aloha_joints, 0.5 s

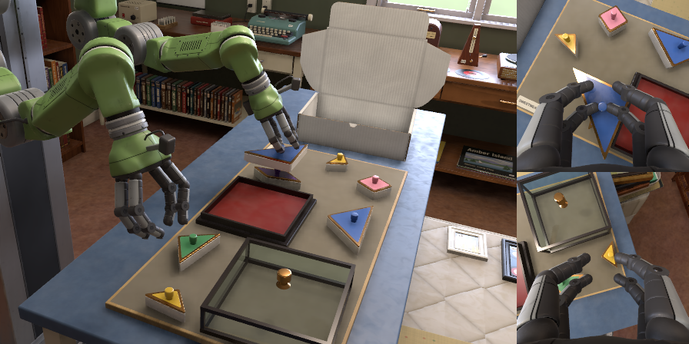R joints 15 -15 73 69 44 -125 134, 559 -325 158, 42 -11 -90, -26 -97 0, 34, tips 18 -25 147, 18 25 147, -18 25 147, -18 -25 147. L joints -13 -20 95 30 133 97 -86, 606 151 120, 46 19 -86, 38 -93 -1, 26, tips 18 21 146, 18 -21 146, -18 -12 145, -18 13 145. Torso joints 738. Base. Camera 934 -919 620, -31 83 -46, 92 38 6
[-0.227, -0.345, 1.666, 0.527, 2.325, 1.694, -1.493, 0.21, 0.018, 0.021, 0.146, 0.018, -0.021, 0.146, -0.018, -0.012, 0.145, -0.018, 0.013, 0.145, 0.260, -0.269, 1.273, 1.205, 0.768, -2.183, 2.338, 0.27, 0.018, -0.025, 0.147, 0.018, 0.025, 0.147, -0.018, 0.025, 0.147, -0.018, -0.025, 0.147, 0.738, 0.000, 0.000, 0.000]

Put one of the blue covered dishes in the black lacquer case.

[-0.234, -0.348, 1.654, 0.538, 2.626, 1.573, -1.929, 0.21, 0.018, 0.021, 0.146, 0.018, -0.022, 0.147, -0.018, 0.003, 0.137, -0.018, -0.003, 0.137, 0.260, -0.269, 1.273, 1.206, 0.768, -2.183, 2.338, 0.27, 0.018, -0.025, 0.147, 0.018, 0.025, 0.147, -0.018, 0.025, 0.147, -0.018, -0.025, 0.147, 0.738, 0.000, 0.000, 0.000]
